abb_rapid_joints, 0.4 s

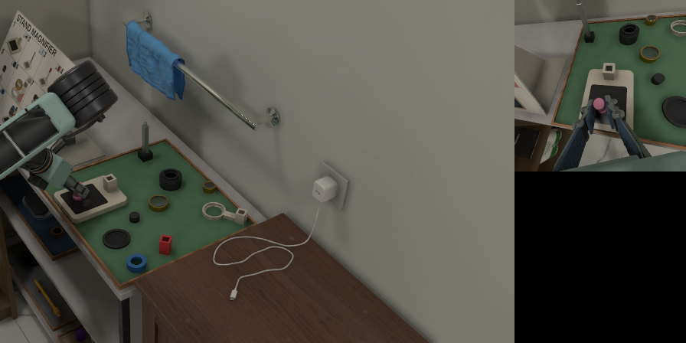R joints 16 59 55 130 50 -53 118, 480 238 799, 56 16 -82, 27 -96 -1, 22. Torso joints 328. Base. Camera -188 -983 1933, 58 54 -61, 73 -68 9
MoveAbsJ [15.8,59.0,55.2,130.3,49.7,-52.6,117.8], vmax, fine, tool0;
g_MoveTo 22.0;
Set_torso [328.5];
Set_base [0.0,0.0,0.0];

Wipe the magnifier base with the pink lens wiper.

MoveAbsJ [19.5,58.2,53.1,128.4,49.5,-47.2,114.1], vmax, fine, tool0;
g_MoveTo 12.3;
Set_base [0.0,-0.1,0.0];
